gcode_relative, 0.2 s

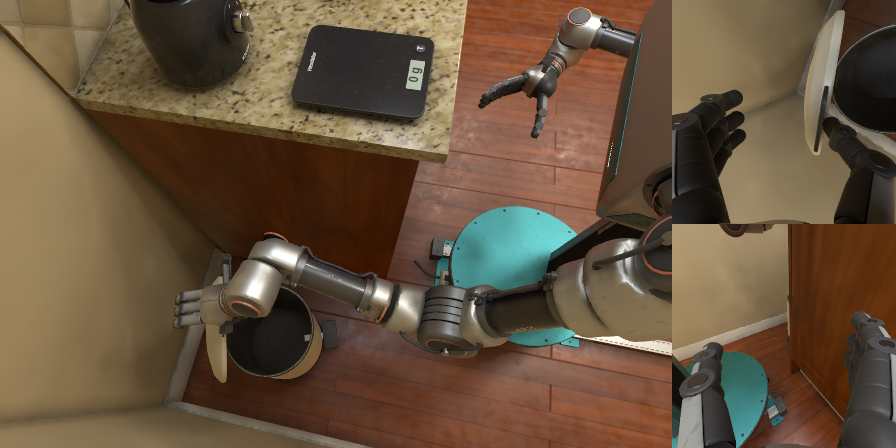R 223 -238 611, 35 92 -18, 94 -34 3, 126, tips 0 -75 145, 23 74 147, 0 74 147, -23 74 147. L 691 477 630, 55 27 -79, -71 -34 -61, 82, tips 0 50 145, 23 -49 147, 0 -49 147, -23 -49 147. Base. Camera 353 489 1477, 18 -32 -93, -93 -37 -5

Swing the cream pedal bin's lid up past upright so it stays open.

T2 G91 G1 X25.4 Y14.0 Z8.7 A0.0 B0.0 C0.0 S80.1
